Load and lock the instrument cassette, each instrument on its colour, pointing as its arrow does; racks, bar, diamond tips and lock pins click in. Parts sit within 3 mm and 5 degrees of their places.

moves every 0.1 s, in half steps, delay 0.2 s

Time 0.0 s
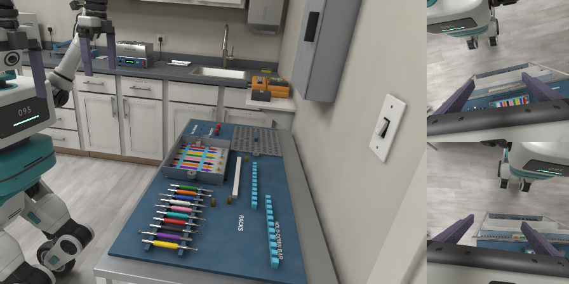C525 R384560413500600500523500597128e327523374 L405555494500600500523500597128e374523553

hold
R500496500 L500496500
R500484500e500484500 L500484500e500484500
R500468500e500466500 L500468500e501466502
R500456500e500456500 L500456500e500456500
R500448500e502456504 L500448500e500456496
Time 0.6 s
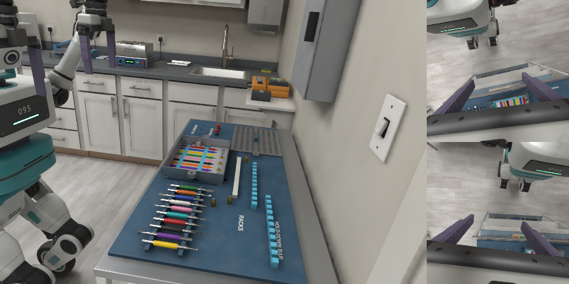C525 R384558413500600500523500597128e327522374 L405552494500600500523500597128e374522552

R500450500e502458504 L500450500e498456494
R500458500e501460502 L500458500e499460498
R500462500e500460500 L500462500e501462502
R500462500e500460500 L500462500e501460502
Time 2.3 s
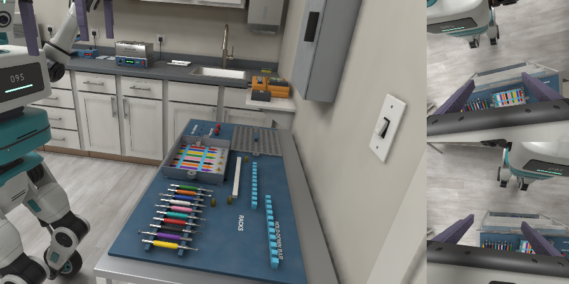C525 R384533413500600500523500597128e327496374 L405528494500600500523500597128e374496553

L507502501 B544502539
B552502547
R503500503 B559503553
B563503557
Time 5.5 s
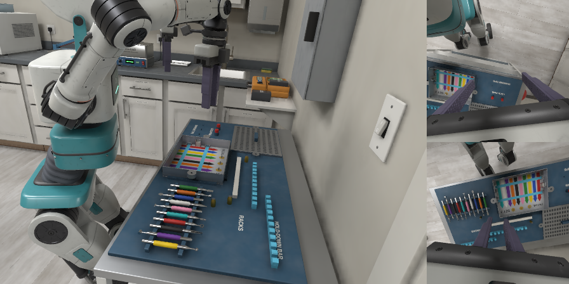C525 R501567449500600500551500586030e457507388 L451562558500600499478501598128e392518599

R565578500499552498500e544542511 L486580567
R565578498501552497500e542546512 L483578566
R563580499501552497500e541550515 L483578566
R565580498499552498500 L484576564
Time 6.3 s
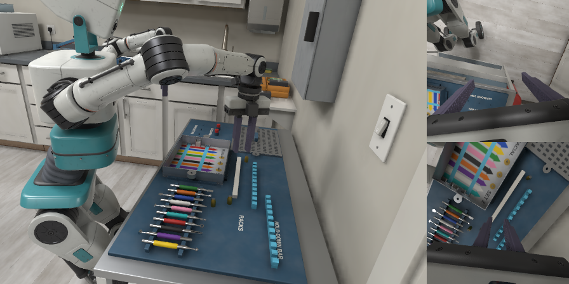C525 R529602448500600499597501523030e476527397 L444595586500600499478501598128e377551611

R541562500499534498500
R522548501501518497500 L500500500
R509524500
hold
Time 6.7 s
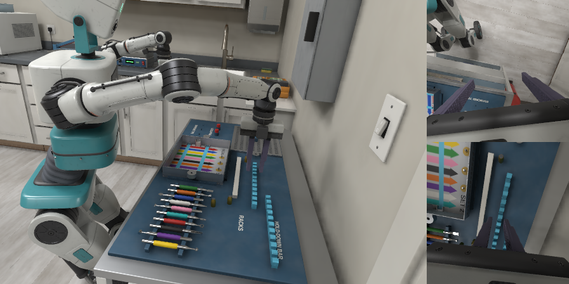C525 R541619448499600499599501489030e482538404 L443598589500600500478500598128e375554612

hold
hold
hold
R501518502
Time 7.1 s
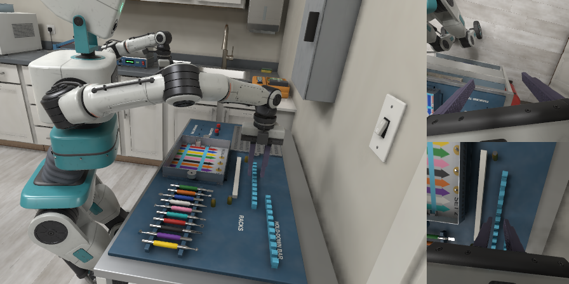C525 R542622448500600500599500486030e483539404 L443598589500600500478500598128e375554612

R501536502e507528497
R501544502e507530497
R500536500e506522498
R500520500
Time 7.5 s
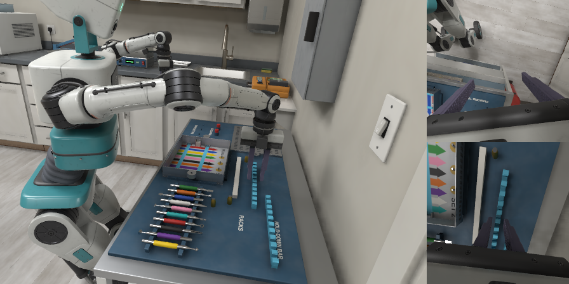C525 R542627448500600500599500486030e484542404 L443598589500600500478500598128e375554612

hold
hold
R500500500500500500470
hold
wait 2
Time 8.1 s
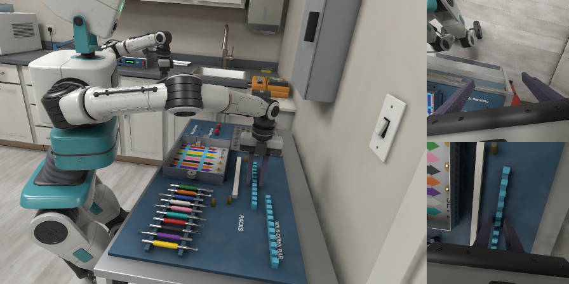C525 R542631448500600500599500486030e484545404 L443598589500600500478500598128e375554612

hold
hold
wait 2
R500476500
R497452503
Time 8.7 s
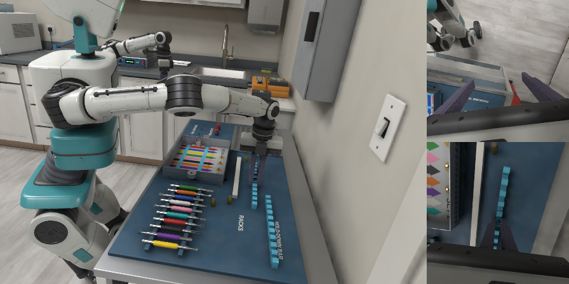C525 R542631448500600500599500486013e484545404 L443598589500600500478500598128e375554612

R485434511
R467432519
R443450534
R421474545
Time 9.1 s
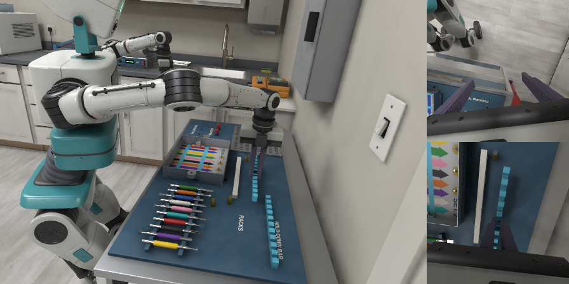C525 R541622449500600500599500486013e483541403 L443598589500600500478500598128e375554612

R409490552
R408498555e488468503
R408502555
R406500556
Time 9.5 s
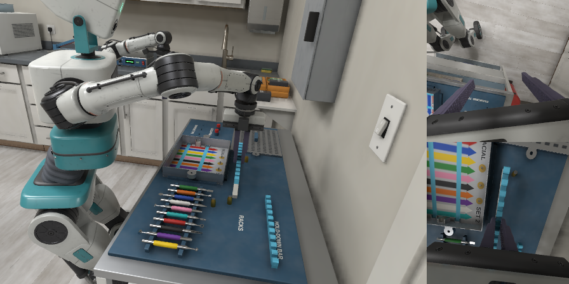C525 R525615458501600500599499486013e480533400 L443598589500600500478500598128e375554612

R406500556
R408500555
R408500555
R408500555
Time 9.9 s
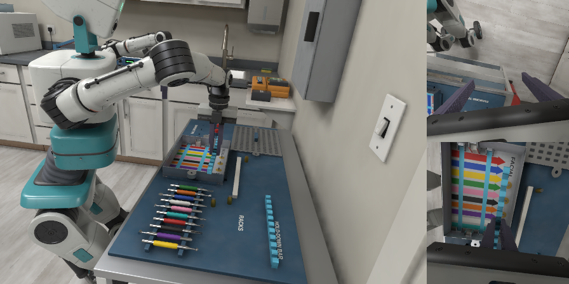C525 R505615470501600500599499486013e478527403 L443598589500600500478500598128e375553612

R412500553e489474546
R420502548
R444510533
R470520517
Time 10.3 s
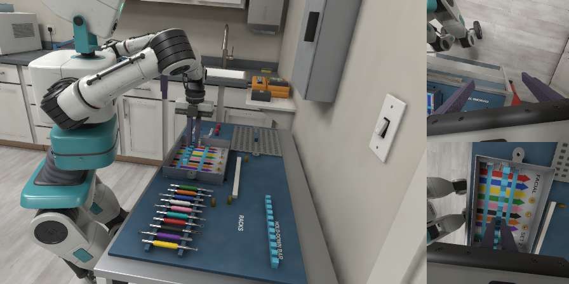C525 R485615482500600500599500486013e476522412 L443598589500600500478500598128e375554612

R490516507
R498506501500502500500
hold
hold
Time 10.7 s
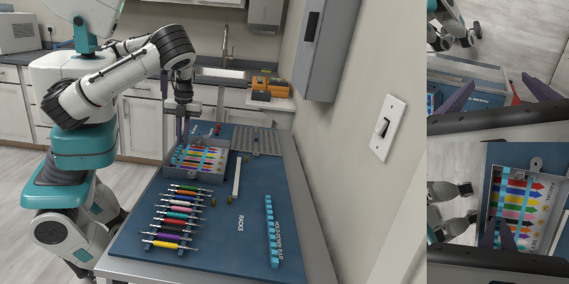C525 R477618487500600500599500486013e476521417 L443598589500600500478500598128e375554612

R501514497498500501500
R501528497496500502500
R502536499496500500500
R500538500
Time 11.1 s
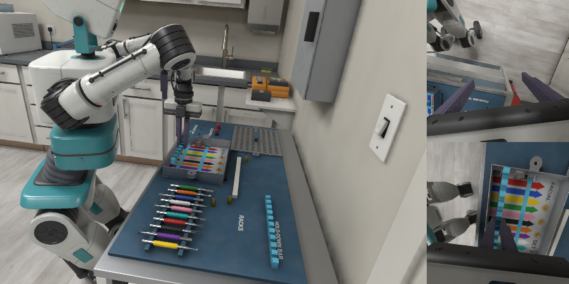C525 R477619486500600499599500485013e476522418 L443598589500600500478500598128e375554612

R500530500
R500520500500500500500
R501510502
R502506504
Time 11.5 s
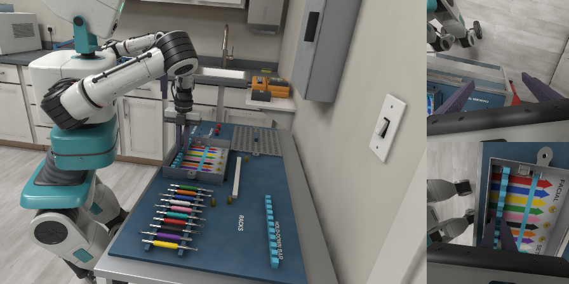C525 R477627486500600497599499485013e478525421 L443598589500600500478500598128e375554612

R502504504502500499500
R501508502504500500500
R500514500504500500500
R500520500
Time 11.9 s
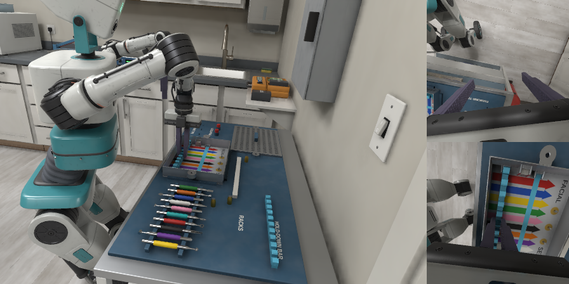C525 R477629487500600497599500486013e478526422 L443598589500600500478500598128e375554612

R500522500500502500500
R500524500
R502526499
hold
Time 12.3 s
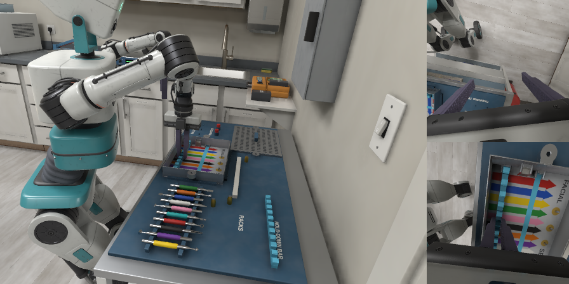C525 R477630486500600499599500486013e479527421 L443598589500600500478500598128e375554612

R500512500
R500500500
R500498500
hold
hold
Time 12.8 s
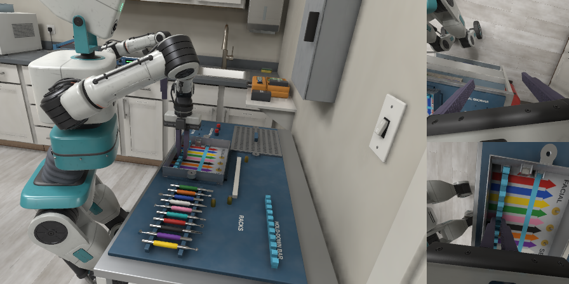C525 R477630486500600499599500486013e479527421 L443598589500600500478500598128e375554612

hold
R500498500502500499510
R500498500502500499508
hold
hold
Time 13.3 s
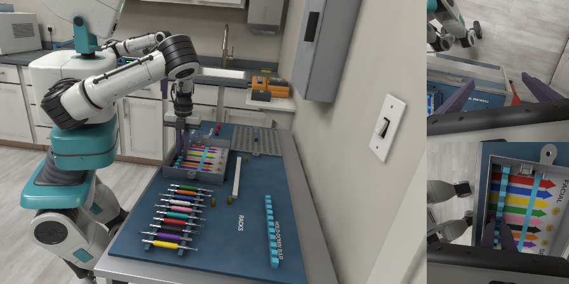C525 R477630486500600500599500486013e479527420 L443598589500600500478500598128e375554612

hold
hold
hold
hold
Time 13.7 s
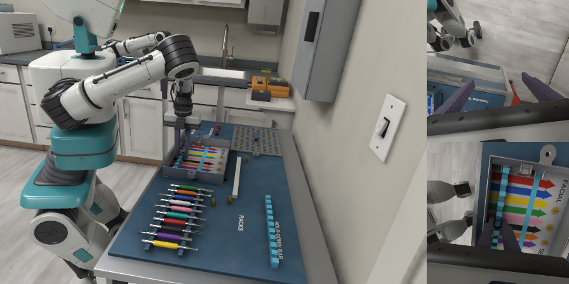C525 R477630486501600500599499486021e479526420 L443598589500600500478500598128e375554612

R500478500
R503454497500500500509
R513448484e488476472
R524458466e488482457
R544476440e493496438
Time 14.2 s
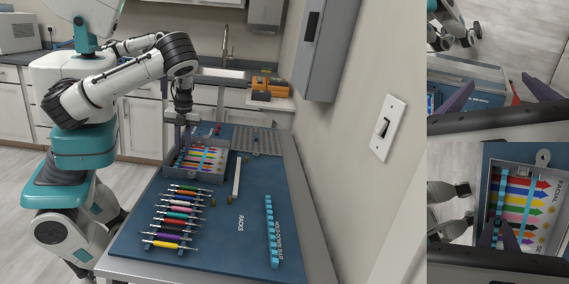C525 R477625486501600500599499485021e478524418 L443598589500600500478500598128e375554612

R558492423
R565498413
R564502411
R564500411498498501500
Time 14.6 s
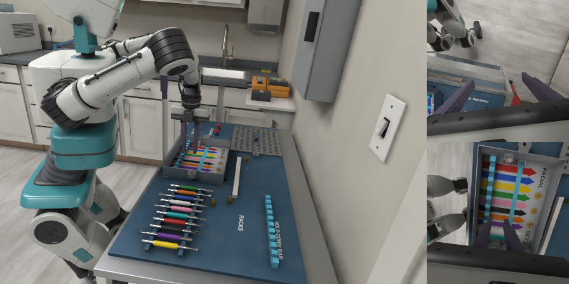C525 R486619475501600501599500485030e476523405 L443598589500600500478500598128e375554612

R567500412e485516439
R567500412e484518444
R565500413e488536442
R565500413e489538448
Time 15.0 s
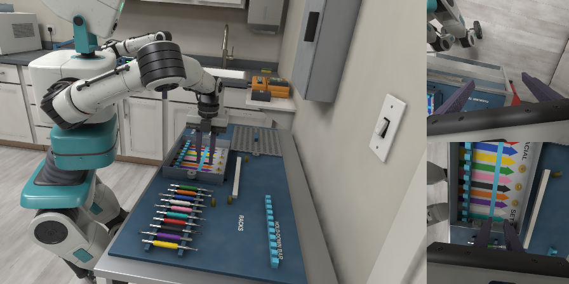C525 R501619455500600501599500486030e474528389 L443598589500600500478500598128e375554612

R567500412
R567500412
R564502411
R564500411
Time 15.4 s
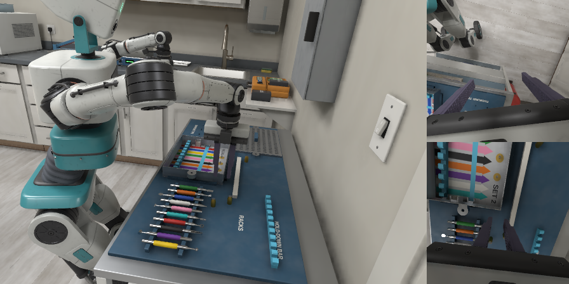C525 R515618436500600501599500487030e471535377 L443598589500600500478500598128e375554612

R565500413499498498500e500528485
R565500413
R565500413
R563500418
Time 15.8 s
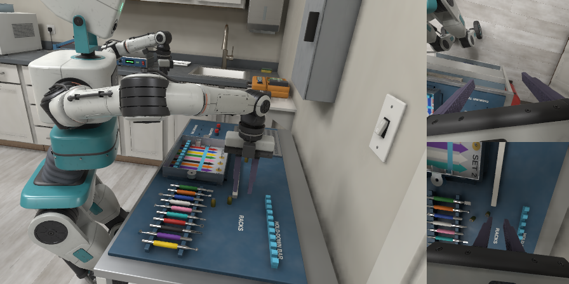C525 R530619417500600501599501487030e470540373 L443598589500600500478500598128e375554612

R557502425
R541510448
R523520473
R509514492
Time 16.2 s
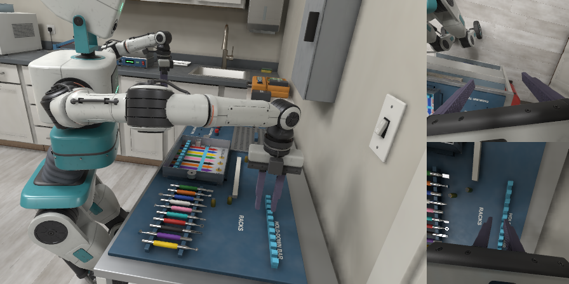C525 R543619399500600501599501487030e472545374 L443598589500600500478500598128e375554612

R504504498
hold
hold
R502518504498498501500
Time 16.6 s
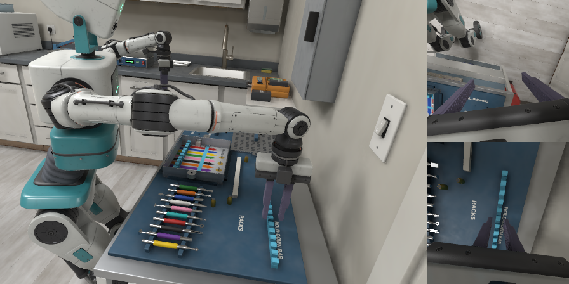C525 R546621395500600500599500487030e474547376 L443598589500600500478500598128e375554612

R502536506
R502544504
R503538501
R500522500
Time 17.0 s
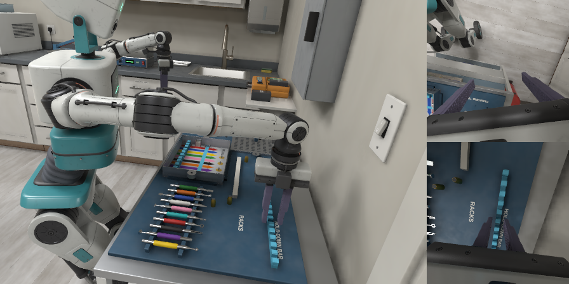C525 R546626396500600500599500488030e474548376 L443598589500600500478500598128e375554612

hold
R500500500
R500500500500500500470
hold
hold
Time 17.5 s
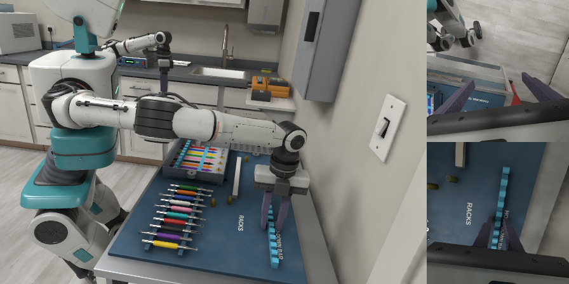C525 R546631396500600500599500488030e475550377 L443598589500600500478500598128e375554612

hold
hold
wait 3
R500476500
R499452503
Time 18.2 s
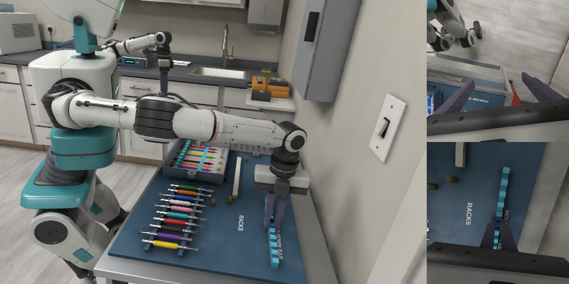C525 R546631396500600500599500488013e475550377 L443598589500600500478500598128e375554612

R492434517
R480430535e488462497
R467448560e488462498
R454474581
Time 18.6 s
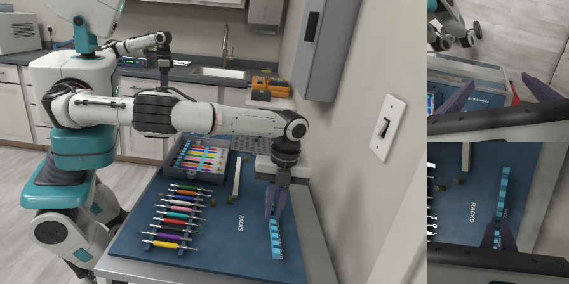C525 R546622397500600500599500488013e474547376 L443598589500600500478500598128e375554612

R448492592500502500500
R447498595
R447500595
R448500597e508482525
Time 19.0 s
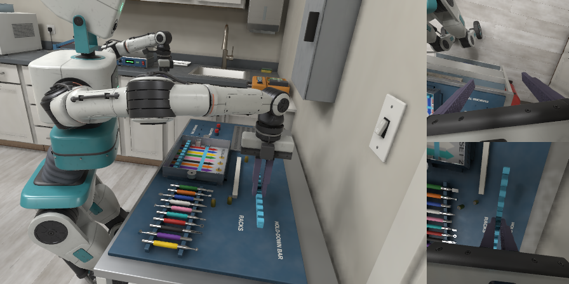C525 R537615413501600499599499488013e472540376 L443598589500600500478500598128e375554612

R448500597e512480532
R448500597501502502500e513482536
R445500596e516484541
R447500595e515482546
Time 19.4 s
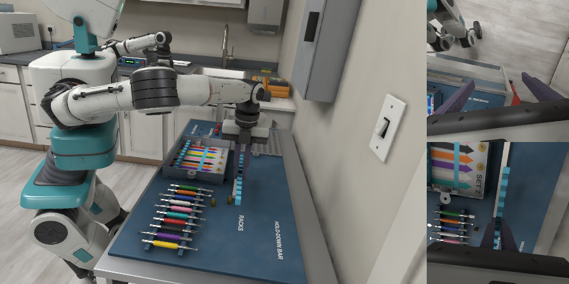C525 R525615434501600499599499487013e473537381 L443598589500600500478500598128e375554612

R448500597
R448500597
R447500595
R448500592502502499500
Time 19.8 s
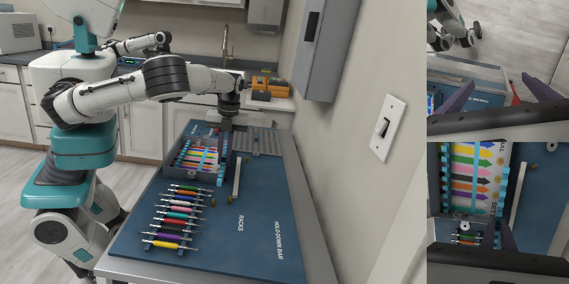C525 R513615455500600499599500486013e477533391 L443598589500600500478500598128e375553612

R450500591
R453502583e506490569
R468512557501500502500e504496550
R484520529
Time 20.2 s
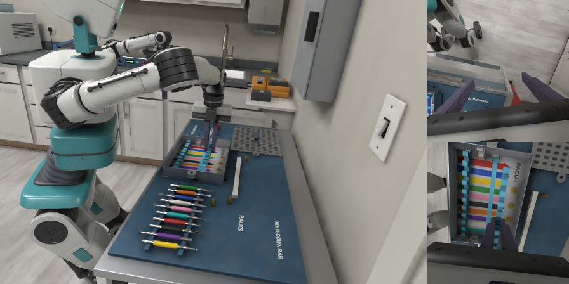C525 R502615475501600499599499485013e480531406 L443598589500600500478500598128e375554612

R496516511
hold
hold
hold
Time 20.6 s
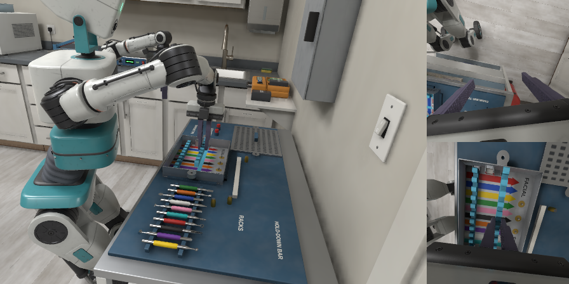C525 R497618484500600499599500485013e481531413 L443598589500600500478500598128e375554612

R500514500497500499500
R500528500496500500500
R500538500
R499538498498500501500
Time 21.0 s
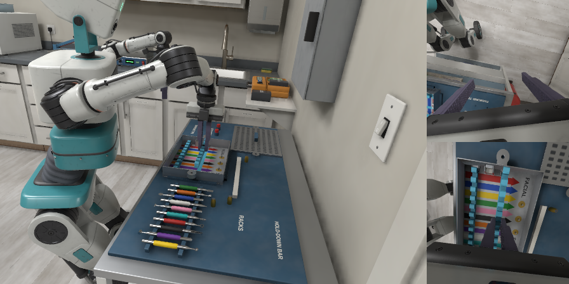C525 R497620484500600498599500485013e481531414 L443598589500600500478500598128e375554612

R499530498
R500520500
R500510504
R502506504
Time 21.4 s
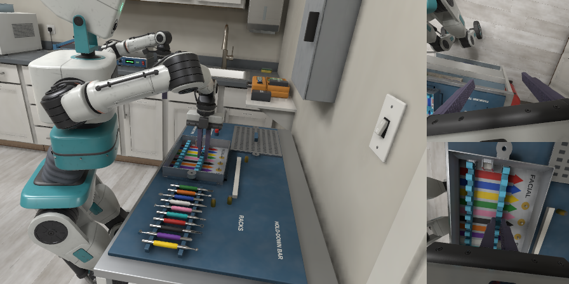C525 R497627484500600497599500485013e483535416 L443598589500600500478500598128e375554612

R502504504502500499500
R501508502506500498500
R501514502
R500520500503500501500
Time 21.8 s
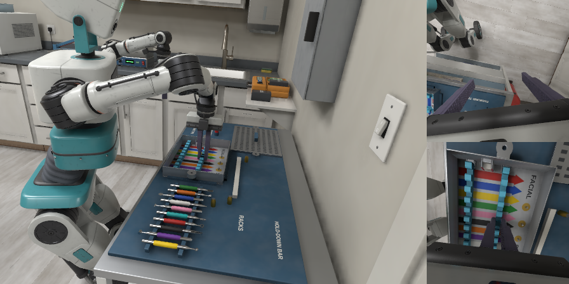C525 R497629484500600498599500486013e483536417 L443598589500600500478500598128e375554612

R500524500
R500526500
R500528500
R500526500
R500514500
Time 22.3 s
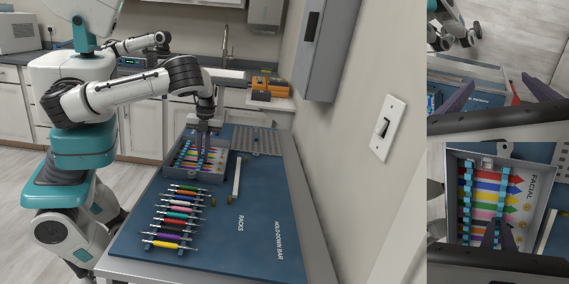C525 R497630484500600499599500486013e483537415 L443598589500600500478500598128e375554612

R500502500
R500498500
hold
hold
hold
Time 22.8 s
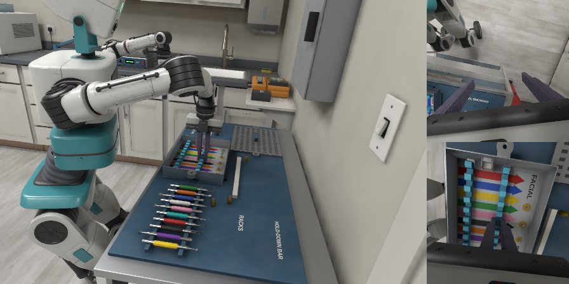C525 R497630484500600499599500486013e483537415 L443598589500600500478500598128e375554612

R501498502502500499510
R501498502502500499508
hold
hold
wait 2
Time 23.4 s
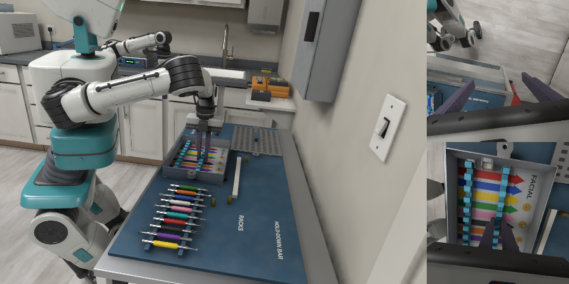C525 R497630484501600499599499486023e483537415 L443598589500600500478500598128e375554612

hold
hold
R498480494498502501500
R496458486498506501494
R491448465496516502500
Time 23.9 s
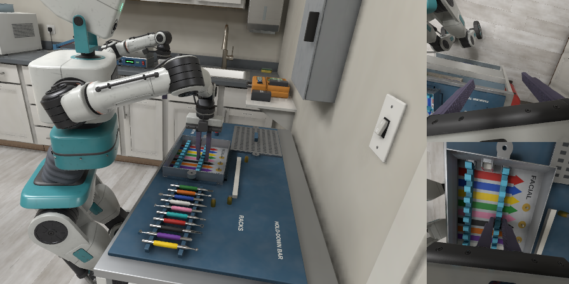C525 R497630484501600500599499486021e483537415 L443598589500600500478500598128e375554612

R486454438493528503500e480462459
R481474415489542505500
R476490399487550506500
R474498389486552508500
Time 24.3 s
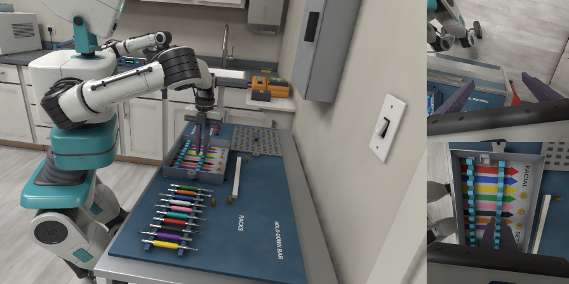C525 R495620476499600497596500474015e480530408 L443598589500600500478500598128e375554612

R472500390486552508500
R471500393487554510500e469494428
R472498395488554512500e468512420
R472498395488552514500e468542407
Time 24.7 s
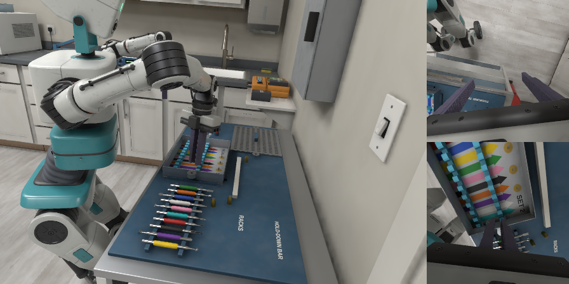C525 R490619453492599489579500439015e475527392 L443598589500600500478500598128e375554612

R471500393490552513500e461554404
R472500395493552514500e451556408
R471498397493552514500e443558414
R473498396493552514500e433550420
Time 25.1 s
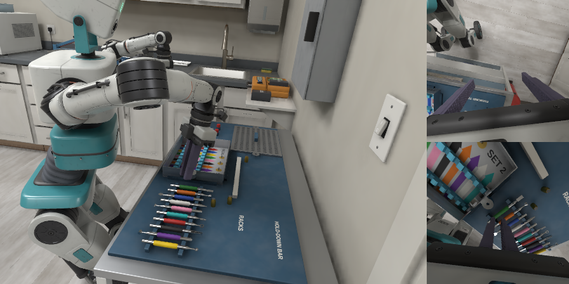C525 R484618430478597488549501413015e467534372 L443598589500600500478500598128e375554612

R473498396496552515500
R474498405497550514500
R476502414497544514500
R485510441498530510500
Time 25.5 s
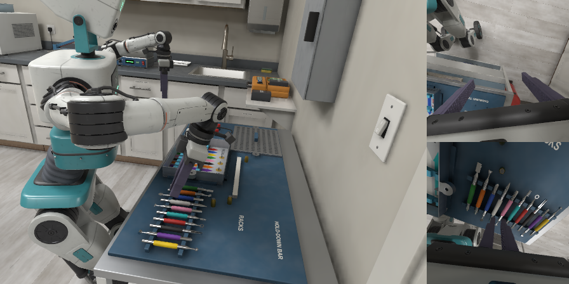C525 R478618408465594497510501401015e452546354 L443598589500600500478500598128e375553612

R495518467498514505500
R499514487499504503500
R500506496
hold
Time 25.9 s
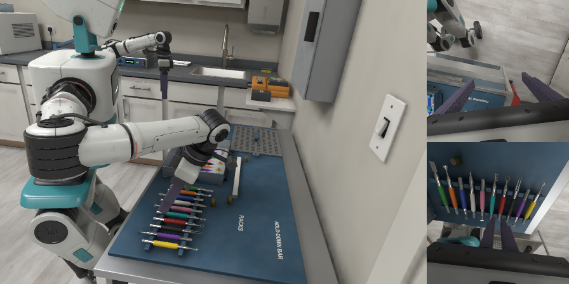C525 R474620395458591506486500401015e441554346 L443598589500600500478500598128e375553612

hold
R502516499
R500532500
R499536498
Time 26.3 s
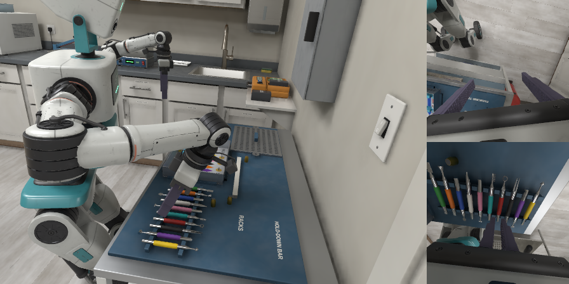C525 R474620394458591506486500401015e441555346 L443598589500600500478500598128e375553612

R500530500
R500516500499500498500e499512498
hold
hold
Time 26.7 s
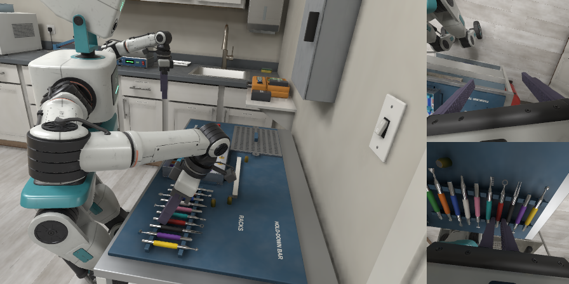C525 R474627394458590506486500401015e442555347 L443598589500600500478500598128e375553612

R500500500500500500485
hold
hold
hold
hold
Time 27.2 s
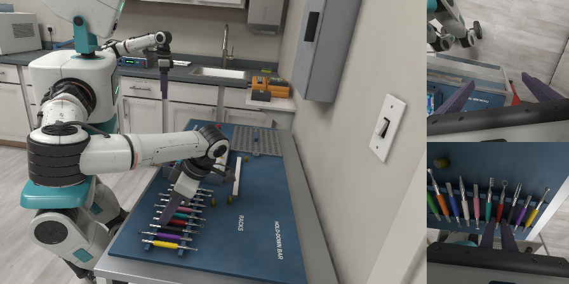C525 R474628394458591506486500401015e441557346 L443598589500600500478500598128e375554612

hold
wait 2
R501478502
R500456504
R502446521
